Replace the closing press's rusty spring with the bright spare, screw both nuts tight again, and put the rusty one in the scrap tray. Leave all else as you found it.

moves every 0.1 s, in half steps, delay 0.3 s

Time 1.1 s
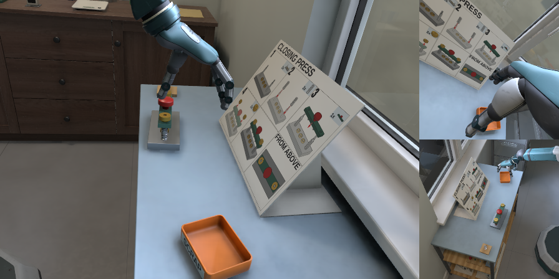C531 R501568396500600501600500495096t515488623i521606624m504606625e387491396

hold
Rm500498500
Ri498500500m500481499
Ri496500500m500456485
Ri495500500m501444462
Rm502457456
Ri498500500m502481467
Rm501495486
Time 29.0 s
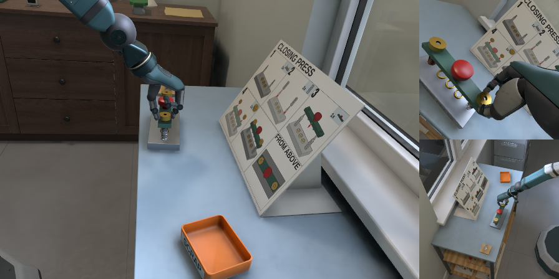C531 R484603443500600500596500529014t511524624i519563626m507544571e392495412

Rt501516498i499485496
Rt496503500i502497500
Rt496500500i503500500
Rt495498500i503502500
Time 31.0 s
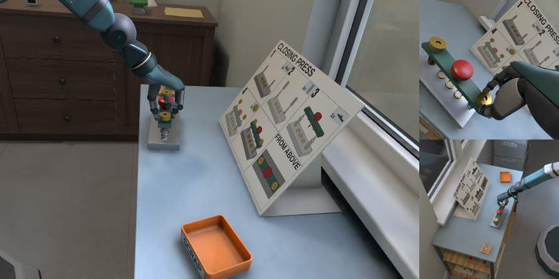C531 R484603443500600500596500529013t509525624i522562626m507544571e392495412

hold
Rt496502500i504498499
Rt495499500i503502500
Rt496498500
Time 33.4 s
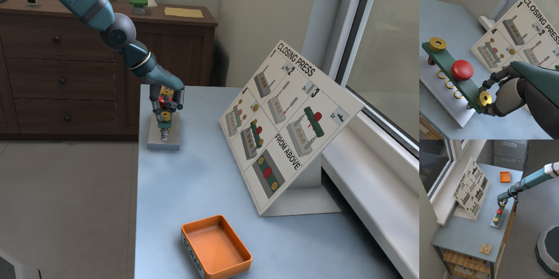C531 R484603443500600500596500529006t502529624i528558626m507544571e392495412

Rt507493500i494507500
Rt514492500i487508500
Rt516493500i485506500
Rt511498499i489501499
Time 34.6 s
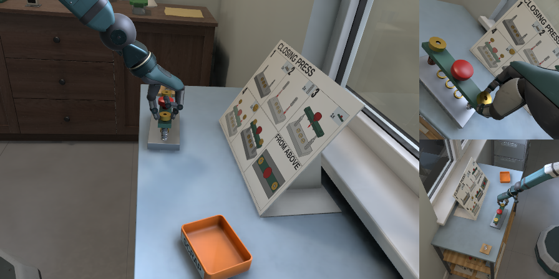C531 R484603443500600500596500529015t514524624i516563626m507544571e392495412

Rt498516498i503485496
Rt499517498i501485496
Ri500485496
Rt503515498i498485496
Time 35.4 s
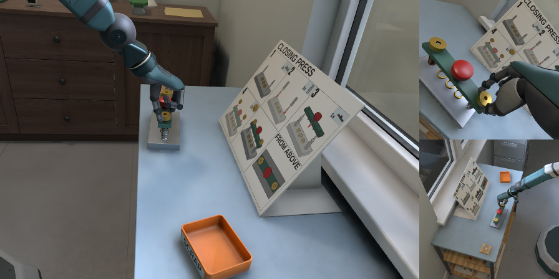C531 R484603443500600500596500529005t501530624i530556626m507544571e392495412

Rt511492500i490508500
Rt515492500i485507500
Rt514496499i488503499
Rt508503499i493496499
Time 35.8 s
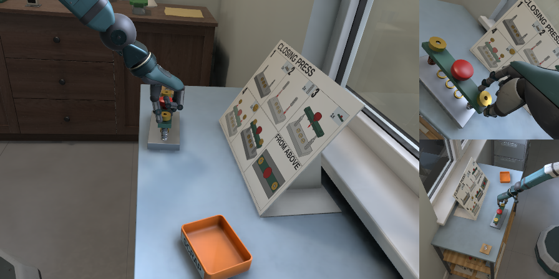C531 R484603443500600500596500529012t500526624i530562626m507544571e392495412

Rt504511499i498489498
Rt502515498i501486497
Rt498513498i502486497
Rt498513497
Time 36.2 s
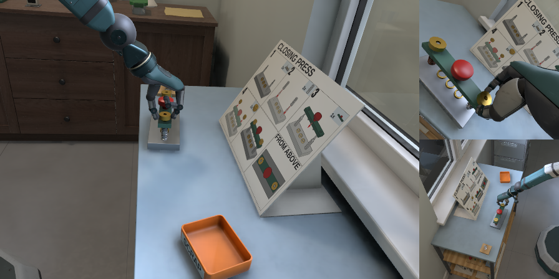C531 R484603443500600500596500529017t514522624i516565626m507544571e392495412

Rt497513497i503486496
Rt497514497i504486495
Rt496515498i505485496
Rt497516498i505485496
Rt498517498i503485496
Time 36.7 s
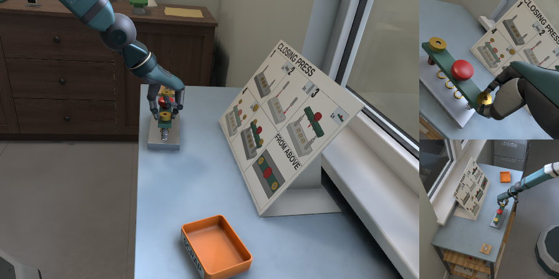C531 R484603443500600500596500529015t512524624i516563626m507544571e392495412

Rt500517498i501484496
Rt502516498
Rt497502500i504497500
Rt496499500i504501499
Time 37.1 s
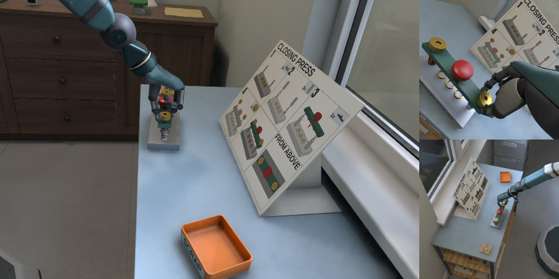C531 R484603443500600500596500529010t504527624i525560626m507544571e392495412

Rt496498500i503502499
Rt500495500i499505500
Rt508492500i493508500
Rt514492500i486508500
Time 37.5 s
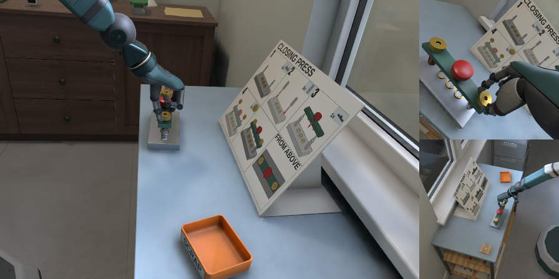C531 R484603443500600500596500529006t499529624i531557626m507544571e392495412

Rt515494500i485506500
Rt510500499i490499499
Rt506508499i497491499
Rt503514498i501485497
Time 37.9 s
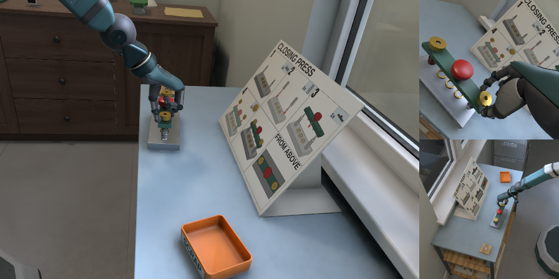C531 R484603443500600500596500529017t505523625i525565626m507544571e392495412

Rt499514498i502486497
hold
Rt498513497i503487496
Rt497514497i504486496
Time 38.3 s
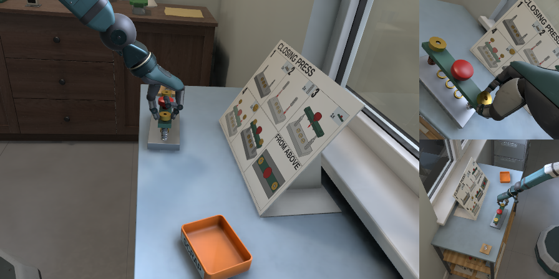C531 R484603443500600500596500529015t515523624i516563626m507544571e392495412

Rt496515497i505486496
Rt496516498i504485496
Rt497516498i503485496
Rt499517498i501484496
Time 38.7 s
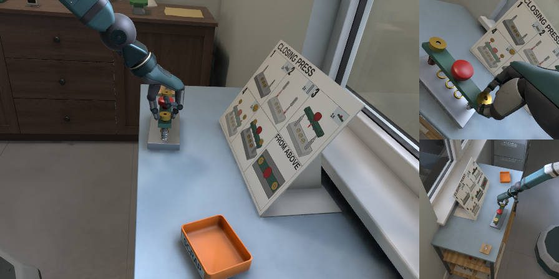C531 R484603443500600500596500529014t512524624i518563626m507544571e392495412

hold
Rt496504500i503496500
Rt496501500i504499499
Rt495499500i504501500
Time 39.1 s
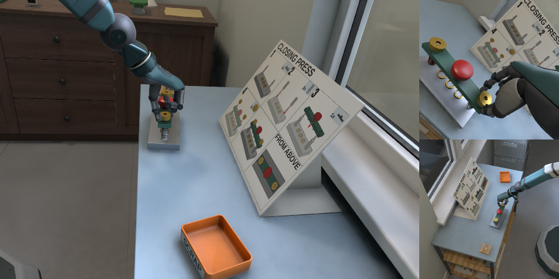C531 R484603443500600500596500529009t503527624i527560626m507544571e392495412

Rt499497500i501503499
Rt505493500i495507500
Rt512491500i488508500
Rt516492500i485507500
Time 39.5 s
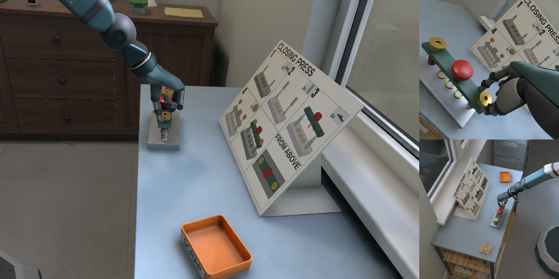C531 R484603443500600500596500529007t498529624i532558626m507544571e392495412

Rt513497500i489502500
Rt507505499i494494499
Rt503513498i499487498
Rt501515497i501485496
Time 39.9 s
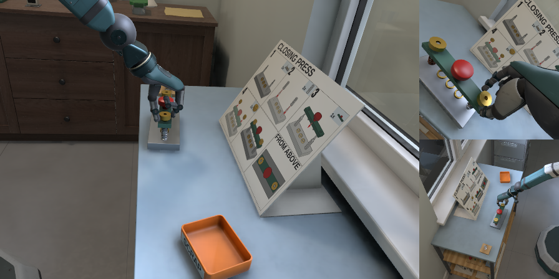C531 R484603443500600500596500529019t508521625i521566626m507544571e392495412

Rt498513497
Ri503487496
Rt497513497i504487496
Rt496514497i505487496
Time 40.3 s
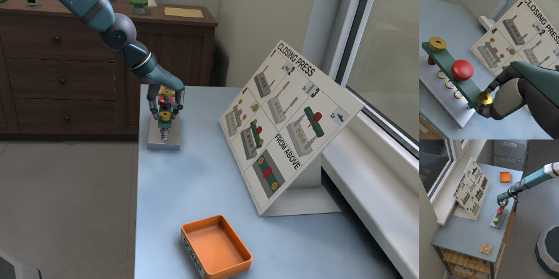C531 R484603443500600500596500529015t515524624i515563626m507544571e392495412

Rt496515498i505486496
Rt497516498i504485496
Rt498517498i502485496
Ri500485496
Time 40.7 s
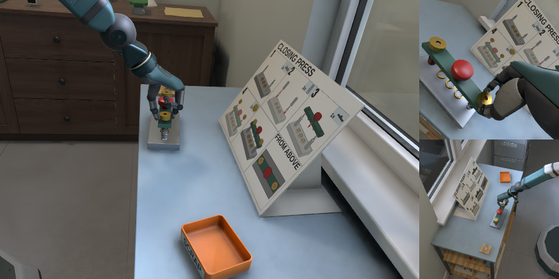C531 R484603443500600500596500529014t511524624i519562626m507544571e392495412

Rt502516498i498485496
Rt496502500i503498500
Rt495499500i504502500
Rt496497500i503503500
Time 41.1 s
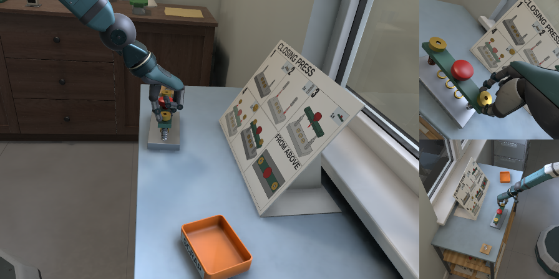C531 R484603443500600500596500529007t503529624i528558626m507544571e392495412

Rt502494500i498506500
Rt510492500i491508500
Rt515492500i485508500
Rt514495500i486504500
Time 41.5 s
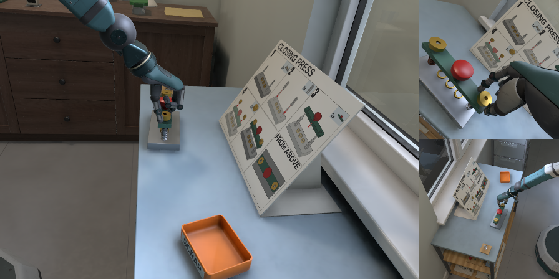C531 R484603443500600500596500529007t497529624i532558626m507544571e392495412

Rt509501499i492498499
Rt505509499i498490498
Rt502514498i501485497
Rt499514498i502486497
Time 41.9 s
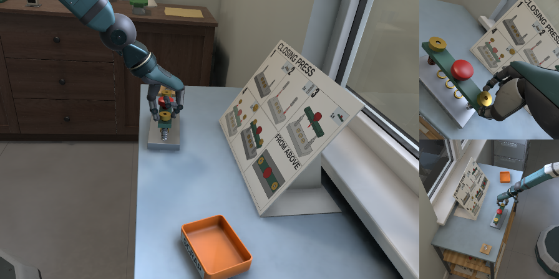C531 R484603443500600500596500529020t511521624i519567626m507544571e392495412

Rt498513498
Rt497513497i503487496
Rt497514497i504486496
Rt497515497i504486495
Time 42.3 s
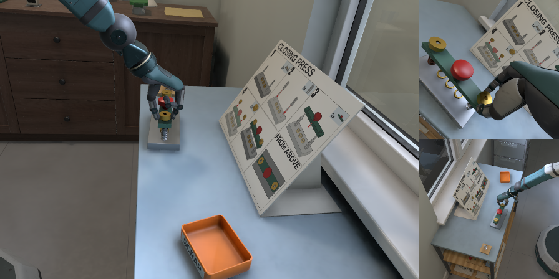C531 R484603443500600500596500529015t515523624i516563626m507544571e392495412

Rt497516498i504485496
Rt498517498i502485496
Ri501485496
Rt501516498i499485496
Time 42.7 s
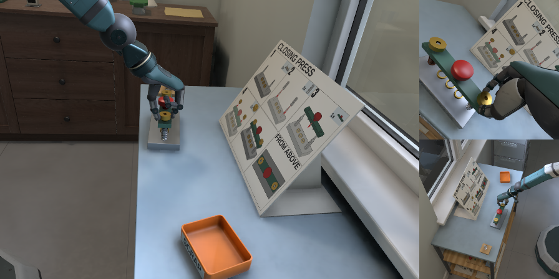C531 R484603443500600500596500529013t509525624i521562626m507544571e392495412

Rt496503500i503497500
Rt495500500i504500500
Rt496498500i504502500
Rt500496500i501504499
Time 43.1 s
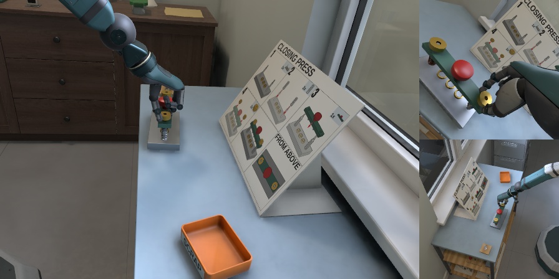C531 R484603443500600500596500529007t502529624i528558626m507544571e392495412

Rt507493500i494507499
Rt513491500i487508500
Rt515493500i485507500
Rt511498500i489501500
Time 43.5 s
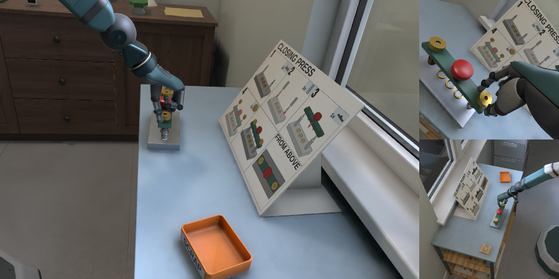C531 R484603443500600500596500529008t497528624i532559626m507544571e392495412

Rt506507499i495493499
Rt503513498i500486498
Rt502515497i502485497
Rt498513497
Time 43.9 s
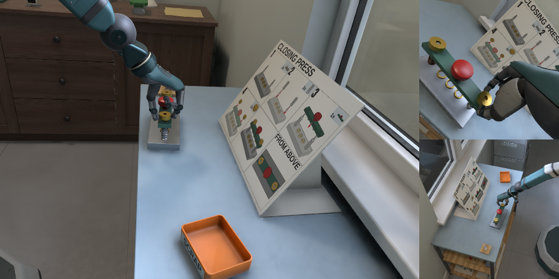C531 R484603443500600500596500529020t513520624i517567626m507544571e392495412

Ri503487496
Rt497514498i504487496
Rt497515498i505486496
Rt496516498i504486496
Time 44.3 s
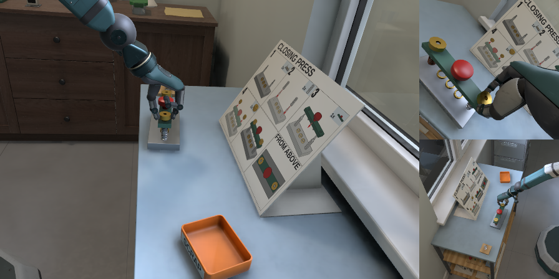C531 R484603443500600500596500529015t514524624i516563626m507544571e392495412

Rt498517498i503485496
Rt499517498i501484496
hold
Rt502516498i497485496
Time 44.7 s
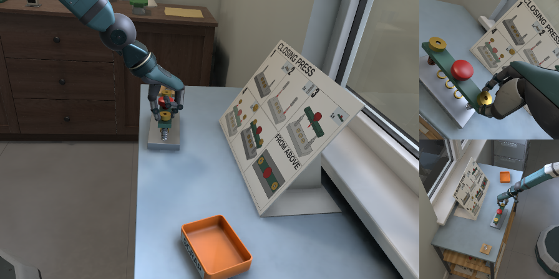C531 R484603443500600500596500529013t508525625i522562626m507544571e392495412

Rt496501500i503499500
Rt495498500i504502500
Rt497496500i503503499
Rt503494500i497506499
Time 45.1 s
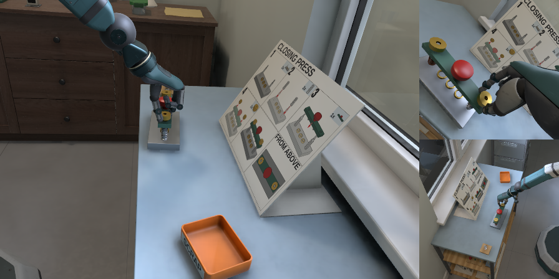C531 R484603443500600500596500529006t501530624i528558627m507544571e392495412

Rt511492500i490508500
Rt516492500i485507500
Rt514496500i488503500
Rt508503499i493496499
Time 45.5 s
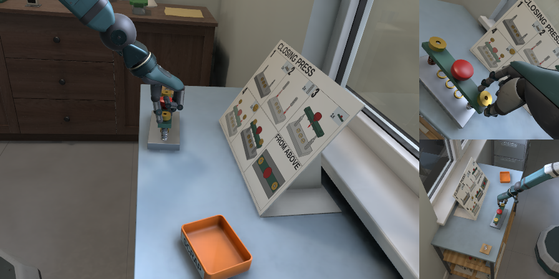C531 R484603443500600500596500529010t498527625i531560626m507544571e392495412

Rt504511498i499489498
Rt502515497i501485497
Rt499513498
Rt498513497i502487496
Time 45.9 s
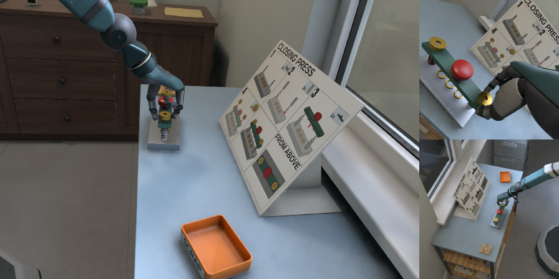C531 R484603443500600500596500529019t514521625i516566626m507544571e392495412

Rt497513497i503487496
Rt497514497i505486496
Rt496515498i505486496
Rt497516498i504485496
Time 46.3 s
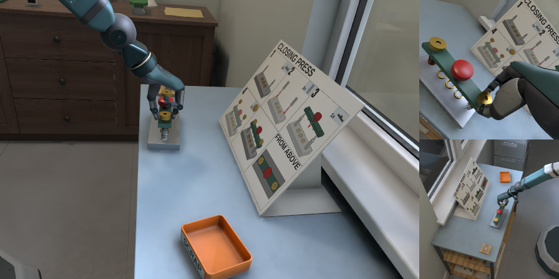C531 R484603443500600500596500529014t514524624i516563626m507544571e392495412

Rt498517498i502485496
Rt500517498i500485496
Rt501516498i498485496
Rt496503500i503498500
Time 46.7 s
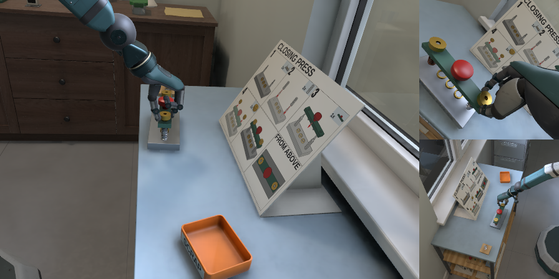C531 R484603443500600500596500529012t507526624i524561626m507544571e392495412

Rt495500500i504501500
Rt496498500
Rt501495500i499505500
Rt508492500i492507500
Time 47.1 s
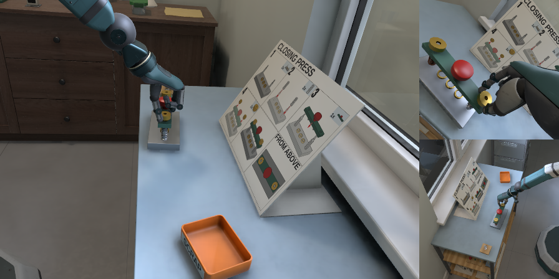C531 R484603443500600500596500529006t500529624i530557626m507544571e392495412

Rt515492500i487508500
Rt515494500i486506500
Rt511500499i491499499
Rt505508498i496491498
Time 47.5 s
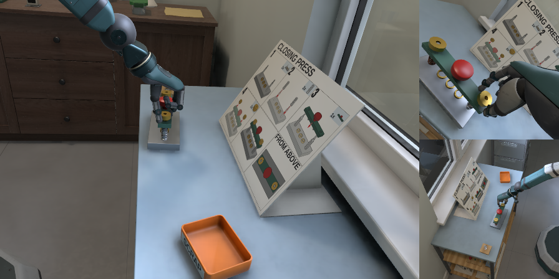C531 R484603443500600500596500529012t500525625i529562626m507544571e392495412

Rt502514498i500486497
Rt498514498i501486497
Ri503487497
Rt497513497i503487496
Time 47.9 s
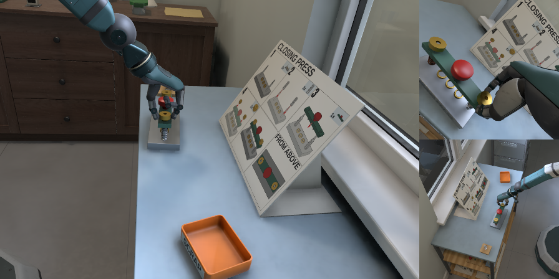C531 R484603443500600500596500529017t515522624i516564626m507544571e392495412

Rt497514497i504486496
Rt497515497i504486495
Rt496516498i504486496
Rt497516498i503485496
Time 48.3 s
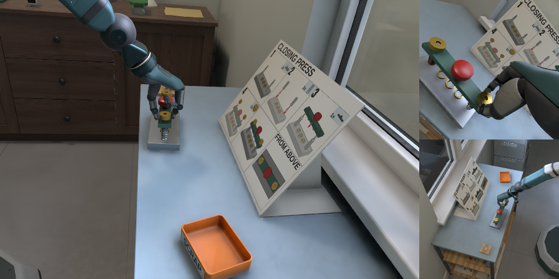C531 R484603443500600500596500529014t513524624i517563626m507544571e392495412

Rt499517498i502485496
Rt501516498i500485496
Rt496503500i503496500
Rt496500500i504500500
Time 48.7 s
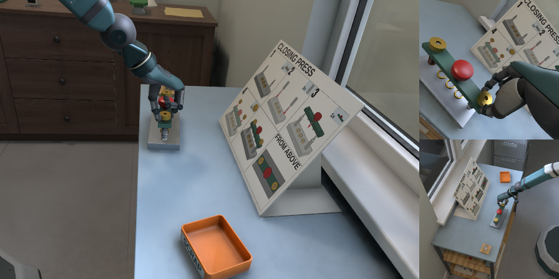C531 R484603443500600500596500529011t506526625i524561626m507544571e392495412

Rt495499500i504502500
Rt498497499i501503499
Rt505493500i495507500
Rt512491500i488508500
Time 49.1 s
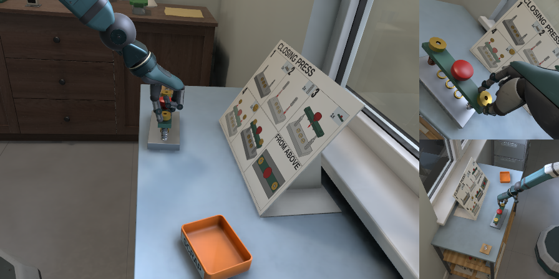C531 R484603443500600500596500529007t500529625i530558627m507544571e392495412

Rt516492500i485507500
Rt512498500i488502500
Rt507505499i494494499
Rt503512498i499487497
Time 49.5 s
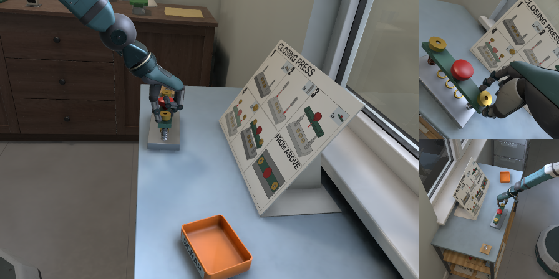C531 R484603443500600500596500529015t503523624i527564626m507544571e392495412

Rt502515497i502485496
Rt498513498
Rt498513498i503487497
Rt497514497i504486496
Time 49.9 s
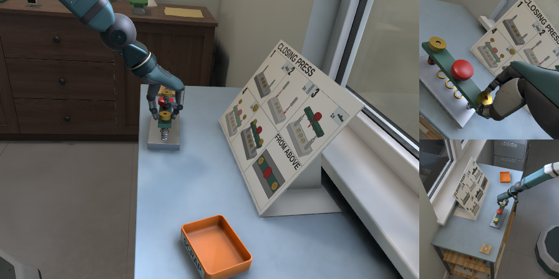C531 R484603443500600500596500529016t514523624i515564626m507544571e392495412

Rt497514497i504486496
Rt497515498i504485496
Rt498516498i504485496
Rt499517498i503484496
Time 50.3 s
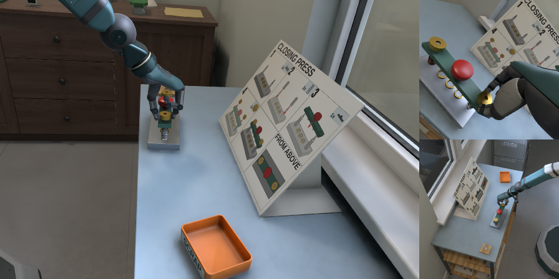C531 R484603443500600500596500529015t512524624i517563626m507544571e392495412

Rt500517498
Ri497485496
Rt497501500i503499500
Rt496498500i504502500
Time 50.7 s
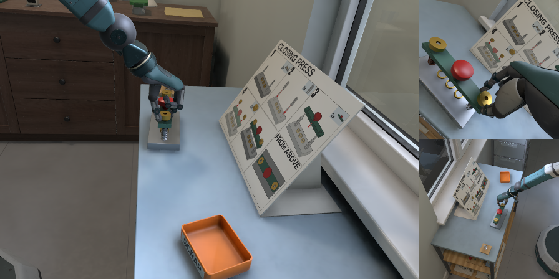C531 R484603443500600500596500529009t504527624i526560626m507544571e392495412

Rt497497500
Rt502495500i498505499
Rt509492500i491508500
Rt515492500i486508500
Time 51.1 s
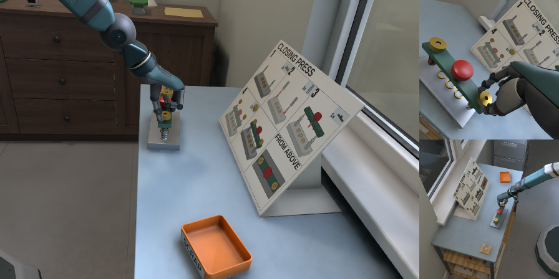C531 R484603443500600500596500529007t499529624i531558626m507544571e392495412

Rt514495500i486504500
Rt509502499i492498499
Rt504509499i497490498
Rt502514498i501486497
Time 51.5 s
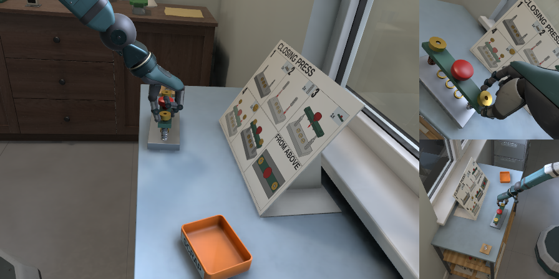C531 R484603443500600500596500529017t506522624i524565626m507544571e392495412

Rt499513498i502486497
Rt498513498
Ri503487496
Rt497514497i504486496
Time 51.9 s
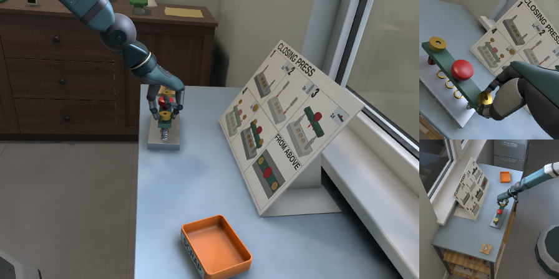C531 R484603443500600500596500529015t514524624i515563626m507544571e392495412

Rt497515497i505486496
Rt496516497i504485496
Rt498517498i503485496
Rt499517498i501484496
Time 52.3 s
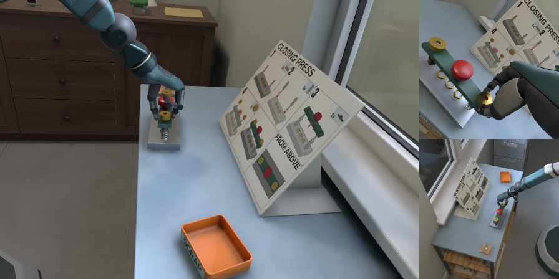C531 R484603443500600500596500529014t511524624i519562626m507544571e392495412

hold
Rt496503500i503497500
Rt495500500i503500500
Rt495499500i503502500
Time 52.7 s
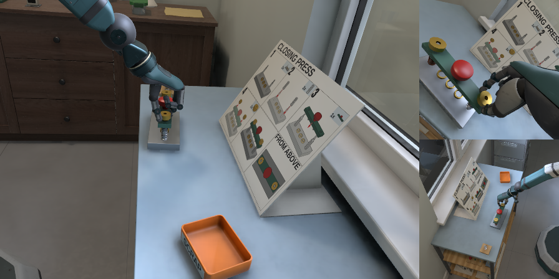C531 R484603443500600500596500529008t503528624i528559626m507544571e392495412

Rt500496500i501504499
Rt507493500i494507499
Rt514491500i488508500
Rt516493500i485506500
